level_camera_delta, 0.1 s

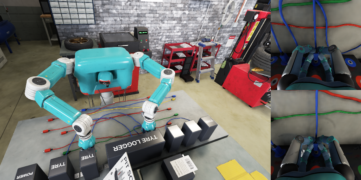R -212 733 389, 4 99 -11, 89 -8 -45, 13, tips 0 -11 120, 9 0 119, 0 15 122, -16 0 122. L 122 734 506, 5 99 -16, 41 12 91, 13, tips 0 12 120, 10 0 119, 0 -15 122, -16 0 122. Base. Camera 1591, 3 60 80, 100 -6 0

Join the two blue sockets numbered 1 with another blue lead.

R503499494500500500487t500504498i494500497m500487494r515500492 L502499494500500500487t500493496i489500493m500518490r518500490
